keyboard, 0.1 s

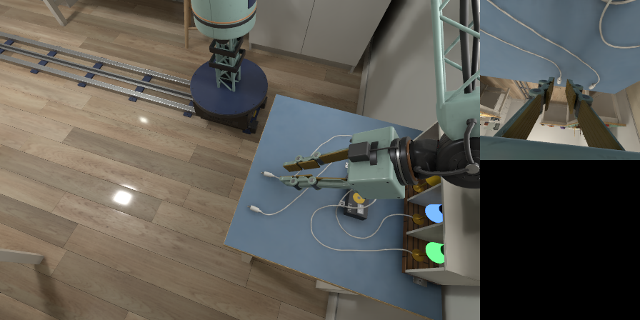R 134 572 250, -69 70 21, -29 -1 -96, 30. Base. Camera 629, 0 89 45, 100 0 0

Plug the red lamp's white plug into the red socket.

> a5 f3 w2 i1 j1
